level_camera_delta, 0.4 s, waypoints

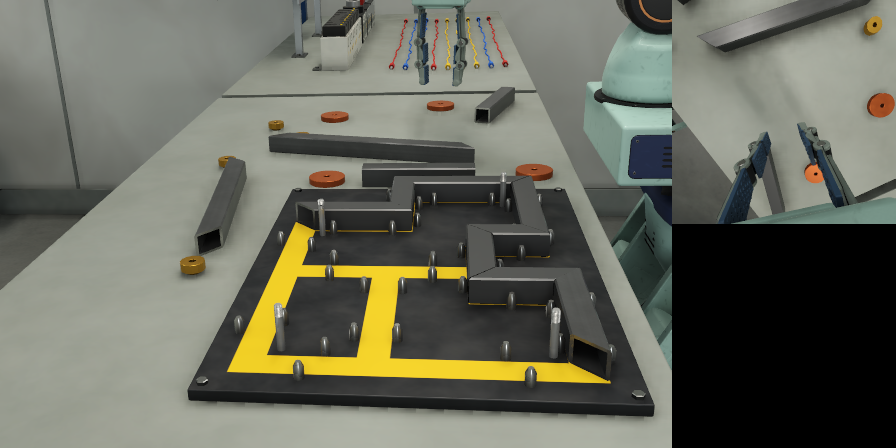R 179 295 1468, -1 100 -1, -93 0 38, 50. Base. Camera 1251, -2 37 93, 100 5 0

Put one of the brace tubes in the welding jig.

R622518611501507499500 B500500500
